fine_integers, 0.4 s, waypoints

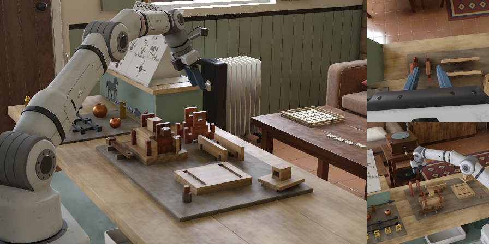R 723 442 206, 43 -1 -90, -1 -100 0, 40. Camera -200 -1223 646, 44 85 -29, 89 -46 0
72271,44204,20638,30587,-77,6937,3991

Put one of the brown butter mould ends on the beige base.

72470,44290,12816,30551,-340,6936,3991
